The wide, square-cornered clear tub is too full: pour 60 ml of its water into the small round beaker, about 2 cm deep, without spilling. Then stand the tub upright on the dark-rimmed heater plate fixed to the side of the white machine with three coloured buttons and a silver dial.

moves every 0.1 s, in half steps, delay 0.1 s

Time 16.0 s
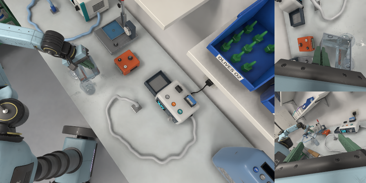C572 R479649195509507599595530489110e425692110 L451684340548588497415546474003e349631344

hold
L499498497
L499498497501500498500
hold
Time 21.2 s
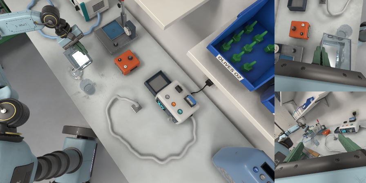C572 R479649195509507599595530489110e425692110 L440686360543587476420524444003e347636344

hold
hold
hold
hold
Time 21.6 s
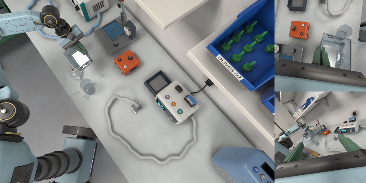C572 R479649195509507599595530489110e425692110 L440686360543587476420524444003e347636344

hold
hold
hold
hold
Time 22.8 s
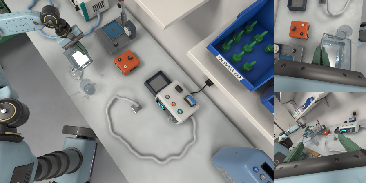C572 R479649195509507599595530489110e425692110 L440686360543587476420524444003e347636344

hold
hold
hold
hold
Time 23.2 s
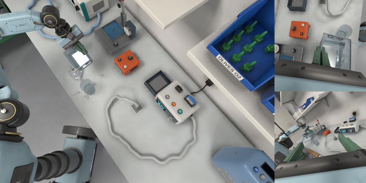C572 R479649195509507599595530489110e425692110 L440686360543587476420524444003e347636344

hold
hold
hold
hold
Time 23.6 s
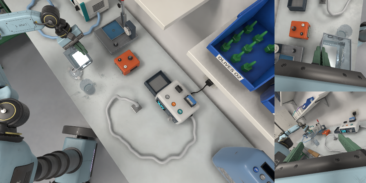C572 R479649195509507599595530489110e425692110 L440686360543587476420524444003e347636344

hold
hold
hold
hold
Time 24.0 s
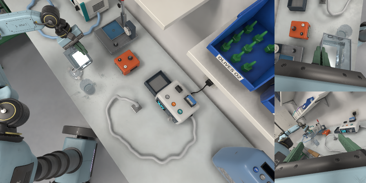C572 R479649195509507599595530489110e425692110 L440686360543587476420524444003e347636344

hold
hold
hold
hold
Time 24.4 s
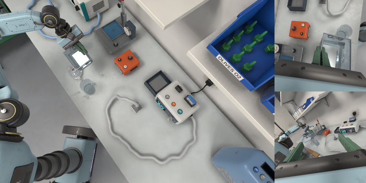C572 R479649195509507599595530489110e425692110 L440686360543587476420524444003e347636344

hold
hold
hold
hold
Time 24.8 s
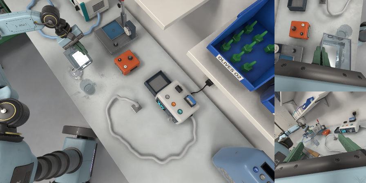C572 R479649195509507599595530489110e425692110 L440686360543587476420524444003e347636344

hold
hold
hold
hold
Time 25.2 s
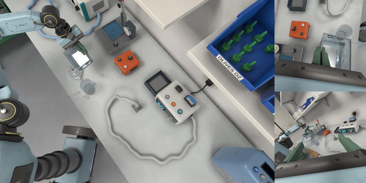C572 R479649195509507599595530489110e425692110 L440686360543587476420524444003e347636344

L504498500496496500500
L510500497494492500500
L519502495489486500500
L527502491486482499500
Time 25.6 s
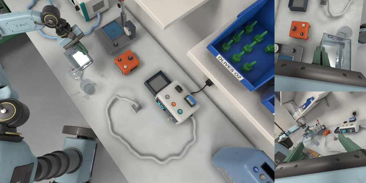C572 R479649195509507599595530489110e425692110 L441686360544586475423522440003e348636345

L533502492481478499500
L538502491479474498500
L543502489477470499500
L543502489477470499500
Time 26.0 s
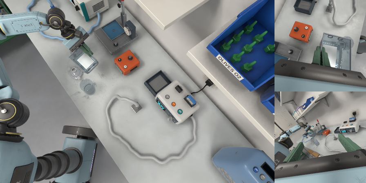C572 R479649195509507599595530489110e425692110 L449687358550582472435514425003e352636347

L546504488477470497500
L546504486480468496500
L547502480486466499500
L547500474492464499500
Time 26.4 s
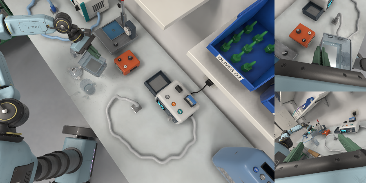C572 R479649195509507599595530489110e425692110 L459688355558577472455502411003e356634349

L549500468497462501500e528458500
L549500468499462502500
L549498468500462500500
L548498467500462500500
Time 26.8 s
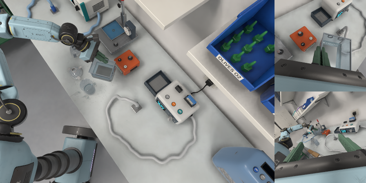C572 R479649195509507599595530489110e425692110 L470688348563577489482500402003e365622348

L544500466498466499500e570432487
L540502464497470501500e558476502
L542500465497468501500e546524520
L546498467498462499500e552550532
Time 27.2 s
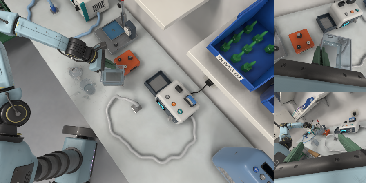C572 R479649195509507599595530489110e425692109 L479689341563577504506501400003e378616349

L549498464499460497500
L551498460499460497500
L548500461499462497500
L545502464501466498500
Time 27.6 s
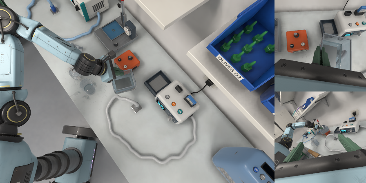C572 R479649195509507599595530489110e425692109 L490689332560577523535500406003e395633355

L540504469500468500500
L535504471498470499500
L529504475498474499500
L522502478500482500500
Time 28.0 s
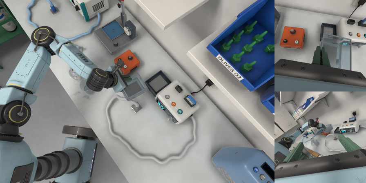C572 R479649195509507599595530489110e425692109 L498690326554577536555500417003e414664352

L513500484500490500500
L506500491
hold
L500498500499500497500
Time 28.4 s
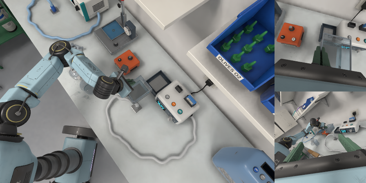C572 R479649195509507599595530489110e425692109 L501690323551577540561501421003e419670349

hold
hold
L510498508500500500500
L522498520499500502500
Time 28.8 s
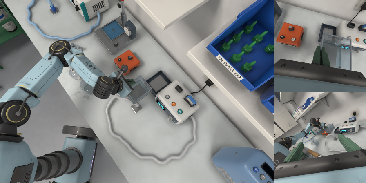C572 R479649195509507599595530489110e425692110 L501690323551576539561500421003e419669349

L540498533500498504500
L553502545500498504500
L566514555500500506500
L574528558501500507500
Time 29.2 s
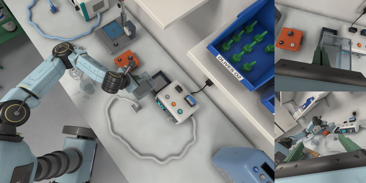C572 R479649195509507599595530489110e425692110 L511691331548578540562503421003e425672346

L577542555501500507500
L575548549501500507500
L563548541500500506500
L549546528500500504500
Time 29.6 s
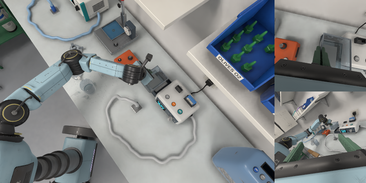C572 R479649195509507599595530489110e425692109 L527700342542581541562508422003e435676338

L532538517
L519532507
L509528504
L504526500
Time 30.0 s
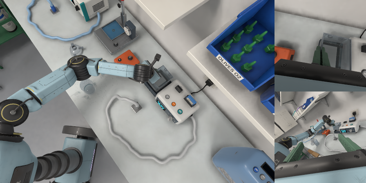C572 R479649195509507599595530489110e425692109 L533709346541581541561509422003e438678335

L507516499
L512510498499500497500
L505518498497500492500
L496520500498500484500
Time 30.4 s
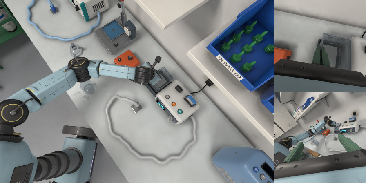C572 R479649195509507599595530489110e425692110 L535712345542581541562508422003e437680335

L488520502499500482500
L491518501499500487500
L496512500499500493500
hold
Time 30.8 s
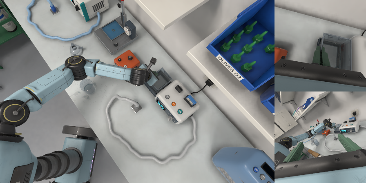C572 R479649195509507599595530489110e425692110 L533717346551576540562500422003e432682338

hold
hold
L500504500500500500523
hold
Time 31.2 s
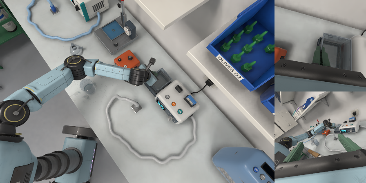C572 R479649195509507599595530489110e425692110 L533717346551576540562500422003e432682338

hold
hold
L499496497
L495482496
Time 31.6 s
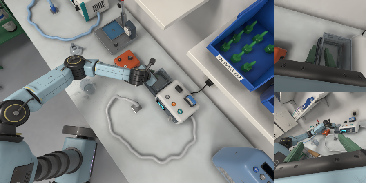C572 R479649195509507599595530489110e425692110 L533717346551576540562500422026e431682338

L488464491
L481440484
L472424478
L459418468
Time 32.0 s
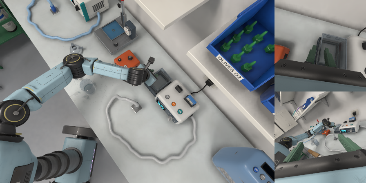C572 R479649195509507599595530489110e425692110 L530708343551576540562500422026e430678341

L449420460501500503509
L450424458
L455434462500500500540
L465450473500500500540
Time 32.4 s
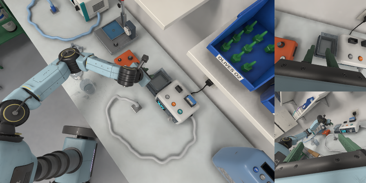C572 R479649195509507599595530489110e425692110 L520691335551576540562500422041e428673344

L477466482499500502531
L488484491
hold
hold
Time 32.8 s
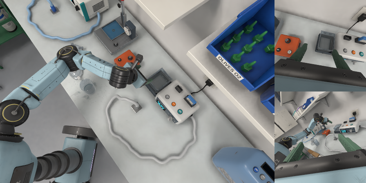C572 R479649195509507599595530489110e425692110 L515685332551576540562500422080e428671345

hold
hold
hold
hold
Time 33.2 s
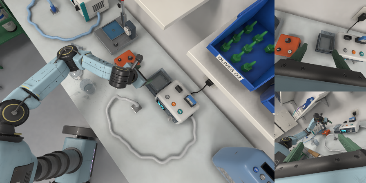C572 R479649195509507599595530489110e425692110 L515685332550576540562500422080e428671345

hold
hold
hold
hold
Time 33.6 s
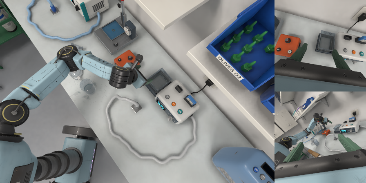C572 R479649195509507599595530489110e425692110 L515685332550576540562500422080e428671345

hold
hold
hold
hold
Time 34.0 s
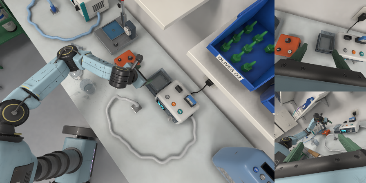C572 R479649195509507599595530489110e425692110 L515685332550576540562500422080e428671345

hold
hold
hold
hold
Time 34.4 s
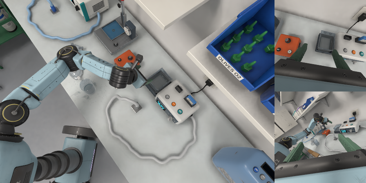C572 R479649195509507599595530489110e425692110 L515685332550576540562500422080e428671345

done
